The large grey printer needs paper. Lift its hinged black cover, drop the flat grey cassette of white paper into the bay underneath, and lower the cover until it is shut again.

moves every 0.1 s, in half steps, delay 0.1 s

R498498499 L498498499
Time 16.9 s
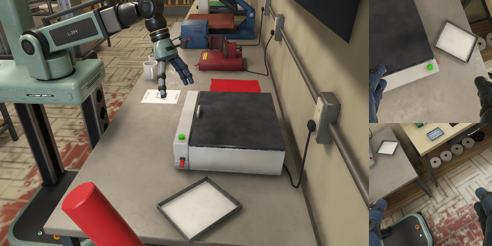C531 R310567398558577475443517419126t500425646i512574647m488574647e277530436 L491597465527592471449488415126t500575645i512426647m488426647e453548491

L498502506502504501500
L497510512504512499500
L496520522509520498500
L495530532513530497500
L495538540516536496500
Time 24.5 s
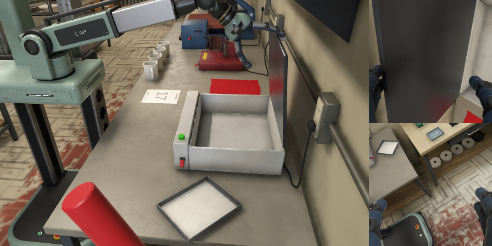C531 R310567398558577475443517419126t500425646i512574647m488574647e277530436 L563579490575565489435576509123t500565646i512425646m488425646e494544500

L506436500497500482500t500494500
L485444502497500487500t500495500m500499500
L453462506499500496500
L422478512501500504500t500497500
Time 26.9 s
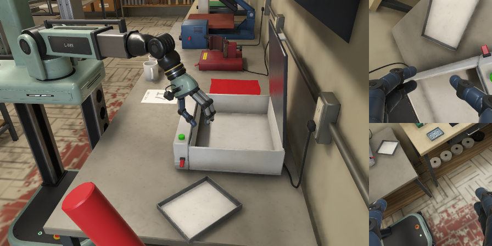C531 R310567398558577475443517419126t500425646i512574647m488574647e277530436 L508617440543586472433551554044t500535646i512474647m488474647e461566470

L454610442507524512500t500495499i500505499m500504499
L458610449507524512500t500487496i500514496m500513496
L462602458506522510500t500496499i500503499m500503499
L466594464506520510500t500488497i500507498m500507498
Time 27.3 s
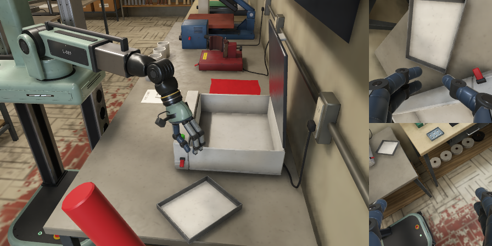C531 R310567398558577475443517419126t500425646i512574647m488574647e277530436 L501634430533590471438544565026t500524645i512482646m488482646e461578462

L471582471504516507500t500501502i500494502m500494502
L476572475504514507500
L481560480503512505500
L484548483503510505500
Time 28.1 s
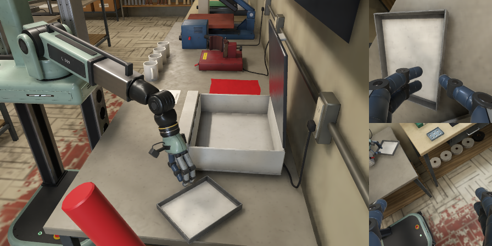C531 R310567398558577475443517419126t500425646i512574647m488574647e277530436 L495655422522593470445537575024t500521645i512480647m488480647e461594455

hold
L495514503
L493532504
L490544506
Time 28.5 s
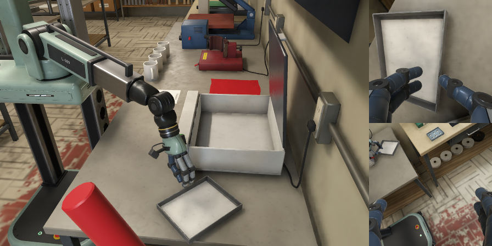C531 R310567398558577475443517419126t500425646i512574647m488574647e277530436 L494656422522593470445537575024t500521645i512480647m488480647e461594455

L493546502
L495540503
L498534501
hold
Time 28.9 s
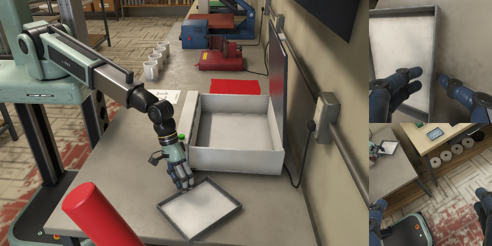C531 R310567398558577475443517419126t500425646i512574647m488574647e277530436 L493663423522593470445538575024t500521645i512480647m488480647e460600456

hold
L500504500
hold
Lt500503501
hold
Lt500498501i500505500m500505500
L501506498t500497501
Li500505500
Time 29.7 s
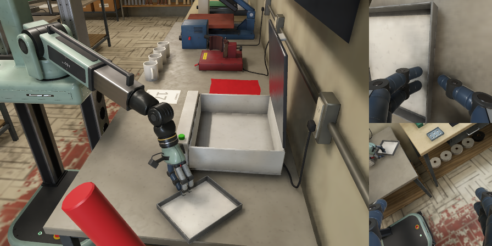C531 R310567398558577475443517419126t500425646i512574647m488574647e277530436 L493665423522593470445537575021t500519645i512481647m488480647e460602456

L501506498t500497501i500506500m500505500
Lt500497501i500505500m500505500
Lt500497501i500506500m500505500
Lt500497501i500506500m500505500
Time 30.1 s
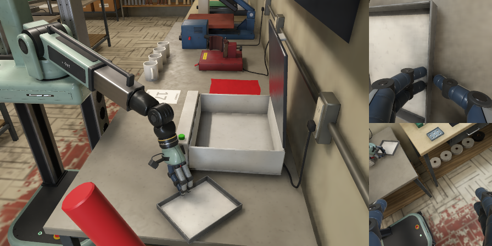C531 R310567398558577475443517419126t500425646i512574647m488574647e277530436 L493666423522593470445537575008t500512645i512487647m488486647e460603456

Lt500497501i500506500m500505500
Lt500497501i500500499m500505500
Lt500501500i500503498m500501499
Lt500492495i500510495m500508496
Lt500483490i500518492m500515492
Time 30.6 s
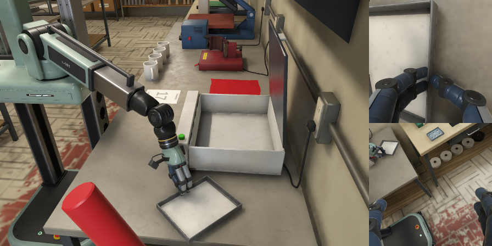C531 R310567398558577475443517419126t500425646i512574647m488574647e277530436 L493666423522593470445537575001t500508645i512490647m488490647e460603456

Lt500477486i500522489m500520490
L498496499
L497488497497500497500i500520490m500518491
L495476495493500496500
L492454490488500492500
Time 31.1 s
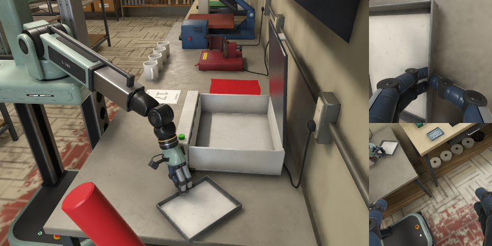C531 R310567398558577475443517419126t500425646i512574647m488574647e277530436 L493666423523592469445538574000t500507644i512492646m488492646e460603456

L492432485484502489500
L489406480485502488500
L486386475484502489500
L485368471486502490500t500480489i500522489m500520490
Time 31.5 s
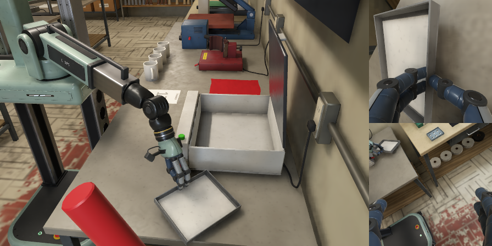C531 R310567398558577475443517419126t500425646i512574647m488574647e277530436 L492656420527589463448546572000t500506643i512491647m488491647e457597458

L484358469488504492500
L488352474488506492500
L495352488488510492500
L514370525489516493500
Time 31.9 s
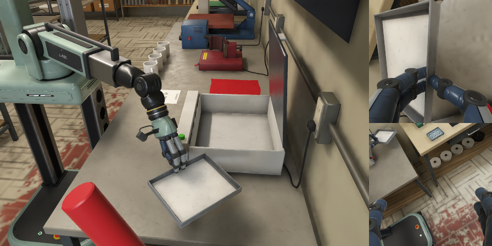C531 R310567398558577475443517419126t500425646i512574647m488574647e277530436 L490634415530585457451553570000t500506643i512491647m488491647e453582457

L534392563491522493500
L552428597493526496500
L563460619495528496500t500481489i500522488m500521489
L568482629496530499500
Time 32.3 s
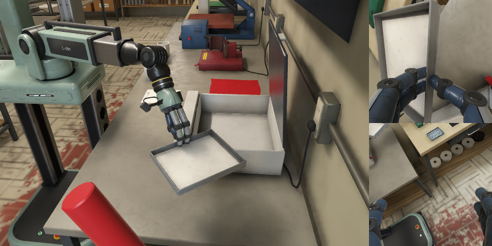C531 R310567398558577475443517419126t500425646i512574647m488574647e277530436 L494619422528583451459556572000t500506643i512491647m488491647e456569466

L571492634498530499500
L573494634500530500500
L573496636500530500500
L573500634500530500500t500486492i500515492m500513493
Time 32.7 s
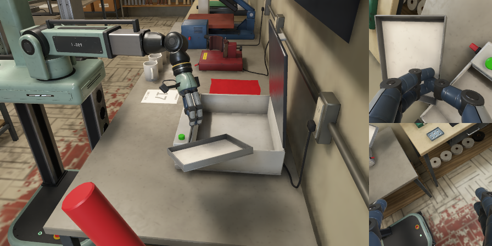C531 R310567398558577475443517419126t500425646i512574647m488574647e277530436 L504617443520582446472557577000t500500640i512498644m488497644e469568485

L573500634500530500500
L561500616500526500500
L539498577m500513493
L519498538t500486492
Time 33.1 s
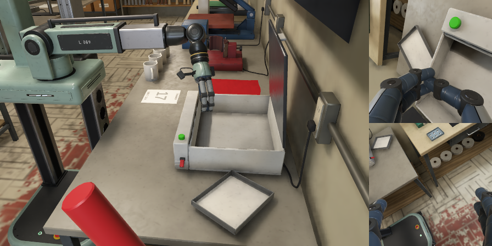C531 R310567398558577475443517419126t500425646i512574647m488574647e277530436 L516617466510582443485558580000t500499640i512498644m488498644e484568503

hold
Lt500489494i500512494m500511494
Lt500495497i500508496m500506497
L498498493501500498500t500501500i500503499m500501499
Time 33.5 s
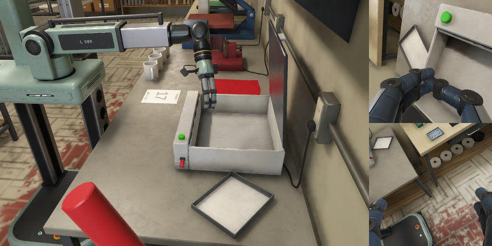C531 R310567398558577475443517419126t500425646i512574647m488574647e277530436 L518617469509582443487558581000t500499640i512498645m488497644e487568507

L496502478506500493500t500507503i500498501m500497502
L493506457510502486500t500507503i500498501m500497501
L491512433518502480500i500498501m500497501
L491516412522502473500
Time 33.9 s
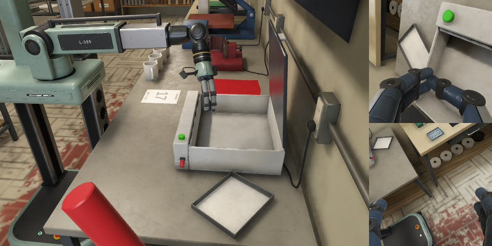C531 R310567398558577475443517419126t500425646i512574647m488574647e277530436 L517618465512583446490555583000t500503642i512496646m488494646e486568504

L489520395525502468500m500499500
L488526387528504464500t500495498i500504498m500505498
L487536382531504463500t500485492i500512494m500512494
L487546382531504461500t500479487i500518490m500518491
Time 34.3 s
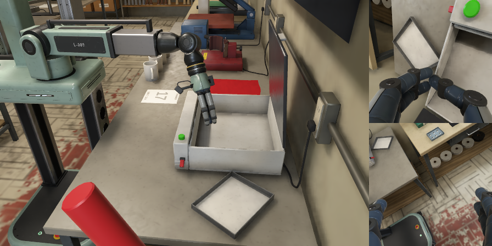C531 R310567398558577475443517419126t500425646i512574647m488574647e277530436 L517622450525587458499544590000t500505643i512496646m488495645e479569487

L487558382531504461500t500484491i500514493m500513494
L486566386531504461500t500492496i500508496m500506497
L487576395529504462500t500499499i500502499m500501500
L487578403528502464500t500505502i500497501m500496502
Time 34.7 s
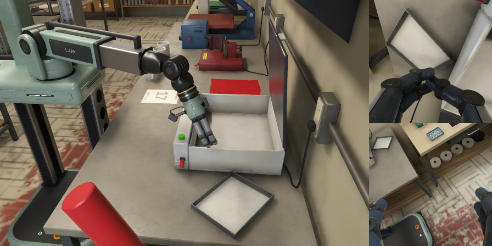C531 R310567398558577475443517419126t500425646i512574647m488574647e277530436 L516631432541587473508526596000t500502642i512498645m488497644e470576464

L488578414525502468500t500505502i500497501m500496502
L490574425523502471500
L491566435520504474500
L493556444517504478500t500495498i500504499m500504498
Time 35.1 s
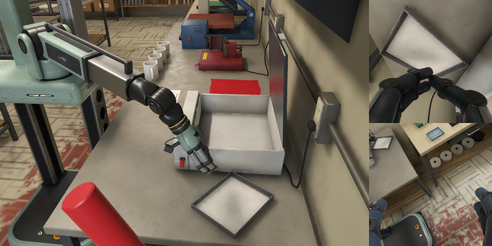C531 R310567398558577475443517419126t500425646i512574647m488574647e277530436 L515644419555582485512510599000t500506643i512495646m488493646e463588446

L494546453513502483500t500486492i500512494m500512494
L496536464510502486500t500479487i500517491m500518491
L496522478507500491500t500485491i500513493m500513494
L497510489t500492496i500507497m500506497
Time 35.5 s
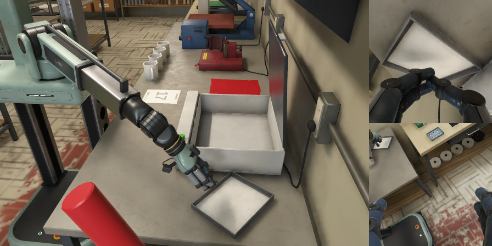C531 R310567398558577475443517419126t500425646i512574647m488574647e277530436 L515651412563577490514501599000t500502641i512498645m488498644e459598436

Lt500499500i500502500m500501500
Lt500505502i500497502m500496502
Lt500505502i500497501m500496502
Lt500504501
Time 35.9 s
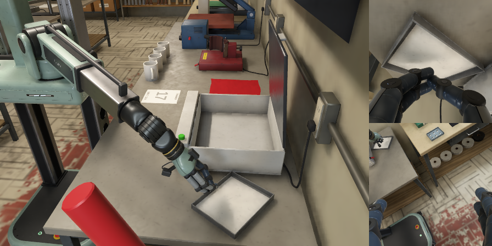C531 R310567398558577475443517419126t500425646i512574647m488574647e277530436 L515652411564576491514500599000t500504643i512496646m488496645e459600434

L499502502m500498500
L502516501t500495498i500504498m500504498
L502532501t500485492i500512494m500512494
L504546501t500478487i500518490m500517491
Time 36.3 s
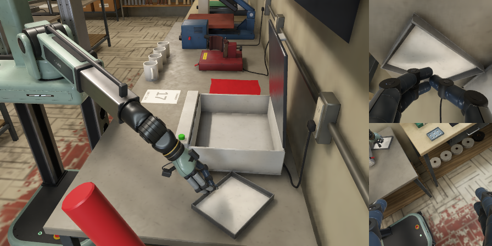C531 R310567398558577475443517419126t500425646i512574647m488574647e277530436 L515653411564576491514500599000t500505643i512496646m488495645e459600434

L502552501t500484491i500513493m500512494
L494548500t500492496i500507496m500506497
L483540502t500499500i500502500m500501500
L475526501t500506503i500497502m500496502
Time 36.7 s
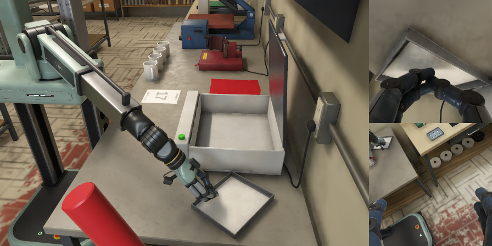C531 R310567398558577475443517419126t500425646i512574647m488574647e277530436 L515661411564576491514500599000t500502641i512498645m488497644e459607434

L468514504i500497501
L460506503t500504501m500497501
L447500504i500499500
L431498504t500495497i500504498m500504498
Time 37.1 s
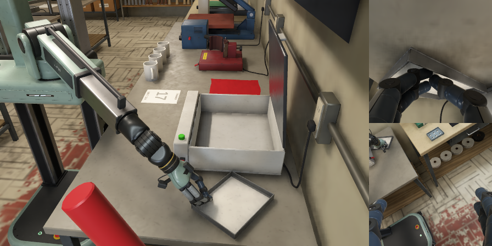C531 R310567398558577475443517419126t500425646i512574647m488574647e277530436 L510664411564576491514500599000t500507644i512495646m488494646e455610434

L416498504t500485492i500512494m500512494
L405498505t500483491i500514493m500514493
L401498506t500490495i500509496m500508496
L400498508502500501500t500490495i500510495m500508496
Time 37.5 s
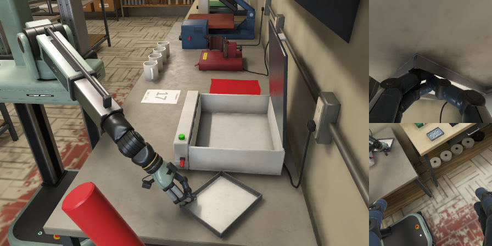C531 R310567398558577475443517419126t500425646i512574647m488574647e277530436 L497664411564576491514500599000t500502641i512498645m488497644e445609435

L405498507t500488493i500511494m500510495
L414498505t500485492i500514493m500512494
L426498505t500483490i500516491m500514492
L439498504t500483490
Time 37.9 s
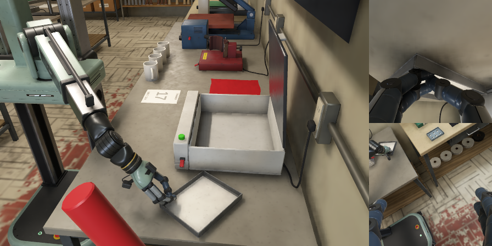C531 R310567398558577475443517419126t500425646i512574647m488574647e277530436 L483664412564576491514500599000t500501641i512498645m488497644e432609437

L454494502499498502500t500487492i500512493m500511494
L475482501499492504500t500494496i500508496m500506497
L494468498498486508500t500500499i500503499m500501500
L509454496497476512500t500506502i500498501m500496501
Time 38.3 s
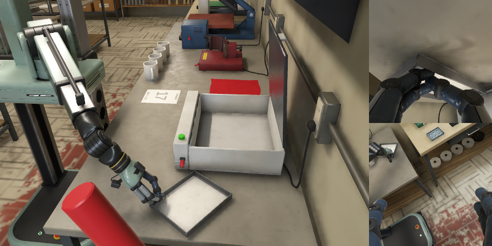C531 R310567398558577475443517419126t500425646i512574647m488574647e277530436 L476663412563577492512500599000t500501641i512498645m488497644e425608438

L518448497496470515500t500505502i500497501m500496501
L522454494495464517500m500497501
L525462490495460519500
L528474487495458519500t500496498i500504498m500504499
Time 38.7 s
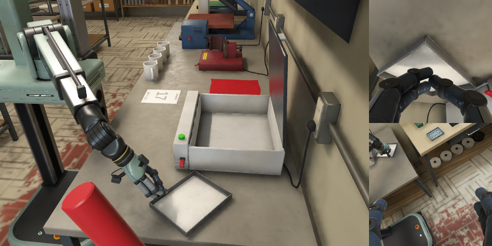C531 R310567398558577475443517419126t500425646i512574647m488574647e277530436 L478656412558582500496503600000t500506643i512495646m488493645e429601434

L531484486494456521500t500486492i500512494m500512494
L531490486494456521500t500479487i500518491m500518491
L531494486492456521500t500484491i500513493m500513493
L529498485493456519500t500492496i500507497m500506497
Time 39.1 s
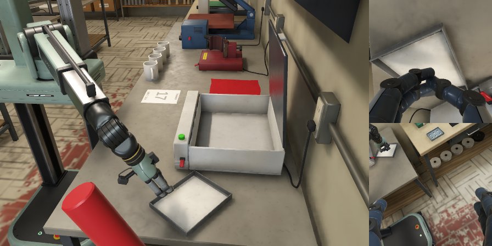C531 R310567398558577475443517419126t500425646i512574647m488574647e277530436 L482654410548587508475505597000t500502641i512498644m488497644e439596426

L531500486495458519500t500499500i500502500m500501500
L529500485495460519500t500505502i500497502m500496502
L528500487495462519500t500505502i500497501m500496502
L524500490495464517500
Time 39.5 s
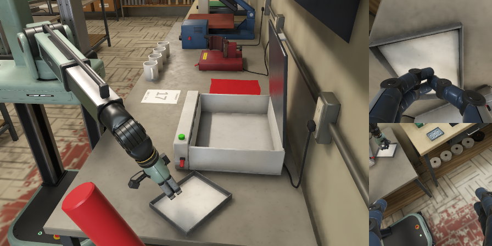C531 R310567398558577475443517419126t500425646i512574647m488574647e277530436 L487654408535593515451504587000t500504642i512497646m488496645e450594419

L521500491496468515500
L519500493496472514500t500495498i500504498m500504498
L517500492495476511500t500485492i500512494m500512494
L514500494495480509500t500479488i500518491m500517491
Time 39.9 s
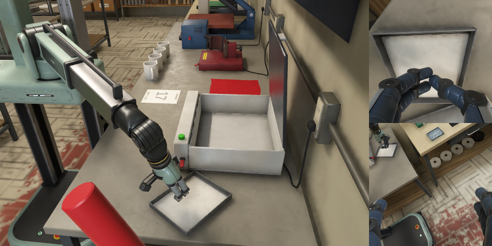C531 R310567398558577475443517419126t500425646i512574647m488574647e277530436 L491655407524595518436501577000t500505643i512496645m488495645e459593415

L510498494498484508500t500484491i500513493m500512494
L507498498499490504500t500492496i500507496m500506497
Lt500499499i500502499m500501499
Lt500505502i500497501m500496502
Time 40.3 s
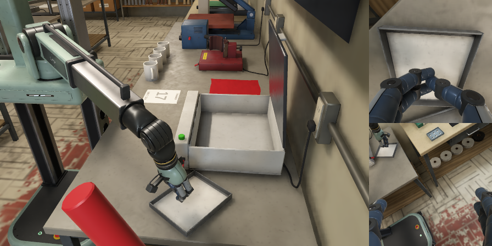C531 R310567398558577475443517419126t500425646i512574647m488574647e277530436 L492655406519597518430500571000t500502642i512498645m488497644e465592414

Lt500505502m500496502
Li500498501
hold
Lt500503501i500497501m500498500
Lt500517505i500480506m500481505
Lt500554505i500452506m500447504
